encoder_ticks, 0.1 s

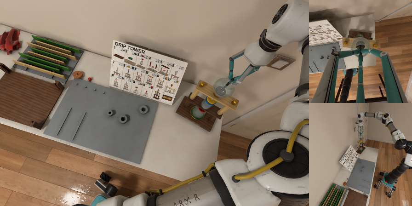R joints 55 139 -89 52 -56 86 -63, -142 -850 442, -2 -3 -100, -92 40 0, 5, tips 0 -7 199, 7 4 199, -10 6 199. Torso joints 449. Base. Camera 3 -365 1001, 11 -37 -92, -85 -51 10
2675,3625,1032,2644,1407,3031,1333,5,0,-7,199,7,4,199,-10,6,199,449,0,0,2048

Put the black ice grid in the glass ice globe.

2676,3624,1030,2643,1406,3030,1332,9,0,-9,199,9,5,199,-11,7,199,449,0,0,2048
